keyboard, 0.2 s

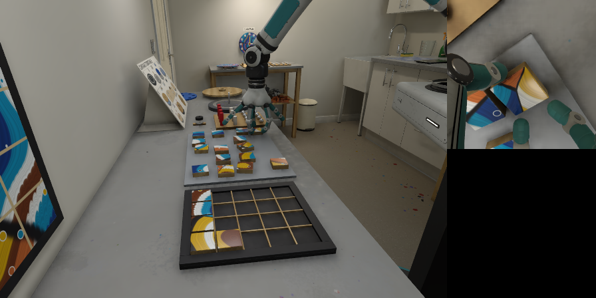R 109 331 922, 0 100 0, 11 0 -99, 56, tips 0 -36 147, 113 -36 129, 21 29 146, -21 29 147, -113 -36 129. Camera 364, -2 41 91, 100 4 0

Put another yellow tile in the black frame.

> f5
